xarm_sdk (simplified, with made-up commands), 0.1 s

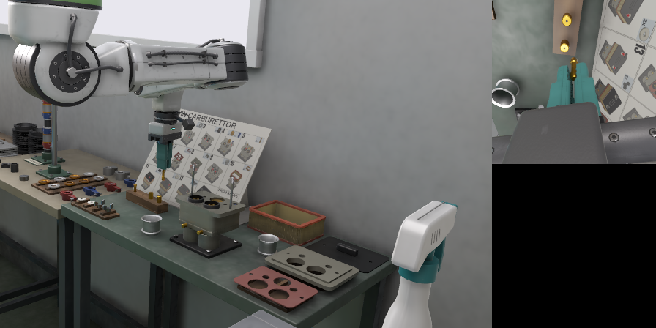R 817 290 938, 0 0 -100, 97 25 0, 8. Base. Camera -104 -782 1306, 75 62 -24, 65 -75 8
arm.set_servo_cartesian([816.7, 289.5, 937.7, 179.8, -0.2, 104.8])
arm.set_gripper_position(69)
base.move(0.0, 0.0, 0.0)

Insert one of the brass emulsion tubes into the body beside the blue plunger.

arm.set_servo_cartesian([818.5, 233.5, 954.3, 179.8, -0.2, 116.8])
arm.set_gripper_position(0)
